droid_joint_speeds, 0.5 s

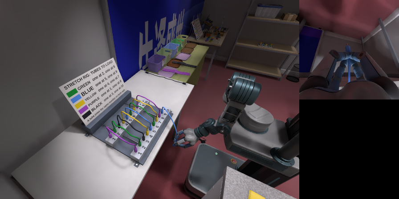R joints 38 -124 60 129 39 -24 30, 406 201 697, 59 25 -77, 23 86 45, 2, tips 0 -9 157, 8 0 159, 0 12 159, -13 0 159. Torso joints 560. Base. Camera 326 731 1515, 37 -66 -66, -87 -49 1

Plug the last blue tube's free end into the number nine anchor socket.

[0.52, 0.17, -1.34, 0.59, -0.67, 0.24, -1.46, 1.00, 0.000, 0.000, 0.000, 0.000, 0.000, 0.000, 0.000, 0.000, 0.000, 0.000, 0.000, 0.000, 0.000, 0.000, 0.000, 0.000]
